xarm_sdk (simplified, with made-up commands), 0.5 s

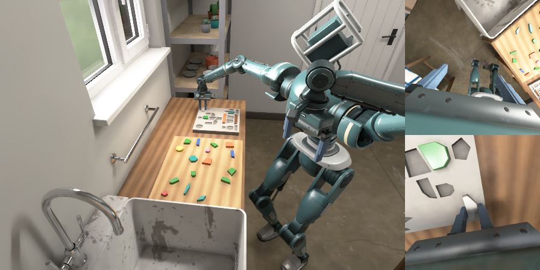R 215 -755 40, -1 0 -100, 83 -56 0, 26. L 381 240 451, 0 0 -100, 0 -100 0, 110. Base. Camera 867 614 887, -35 -74 -58, -90 44 -3
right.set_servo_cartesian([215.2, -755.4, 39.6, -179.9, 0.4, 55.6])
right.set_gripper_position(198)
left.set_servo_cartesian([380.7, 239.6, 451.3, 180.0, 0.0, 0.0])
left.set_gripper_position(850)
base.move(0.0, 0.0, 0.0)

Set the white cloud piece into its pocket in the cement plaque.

right.set_servo_cartesian([215.2, -755.4, 38.8, -179.9, 0.3, 55.6])
right.set_gripper_position(360)
left.set_servo_cartesian([380.7, 239.4, 451.3, 180.0, 0.0, 0.0])
